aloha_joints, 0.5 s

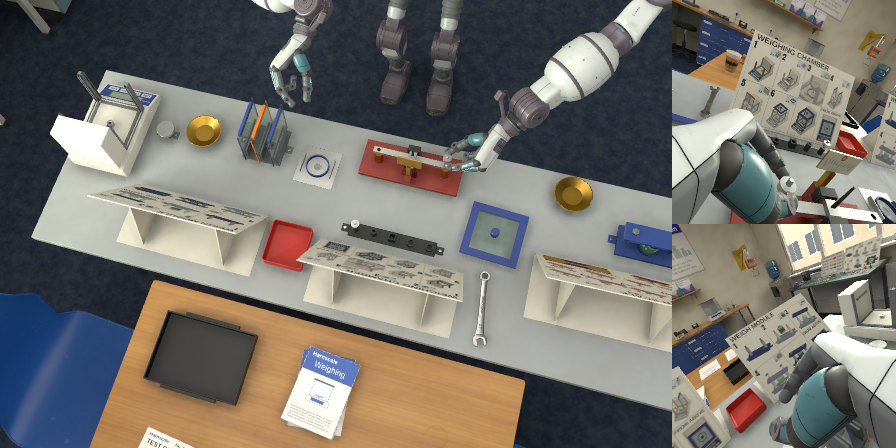R joints 74 58 -55 132 12 -81 138, 729 -206 253, 67 46 -58, 57 -82 1, 10, tips 21 36 154, 24 79 155, 9 55 93. L joints 99 70 -95 108 63 -10 83, 742 236 131, 13 -81 -58, -98 -18 3, 8, tips 21 -38 153, 23 -77 155, 9 -56 78. Torso joints 440. Base. Camera 1622 269 1933, -32 -15 -94, -28 96 -6
[1.721, 1.221, -1.651, 1.884, 1.100, -0.180, 1.453, 0.07, 0.021, -0.038, 0.153, 0.023, -0.077, 0.155, 0.009, -0.056, 0.078, 1.289, 1.007, -0.953, 2.297, 0.215, -1.412, 2.401, 0.09, 0.021, 0.036, 0.154, 0.024, 0.079, 0.155, 0.009, 0.055, 0.093, 0.440, 0.000, 0.000, 0.000]

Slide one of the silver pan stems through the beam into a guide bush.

[1.688, 1.214, -1.636, 1.870, 1.073, -0.167, 1.464, 0.00, 0.022, -0.049, 0.150, 0.025, -0.066, 0.152, 0.009, -0.056, 0.078, 1.289, 1.007, -0.954, 2.297, 0.214, -1.412, 2.401, 0.09, 0.021, 0.036, 0.154, 0.024, 0.080, 0.155, 0.009, 0.055, 0.092, 0.440, 0.000, 0.000, 0.000]
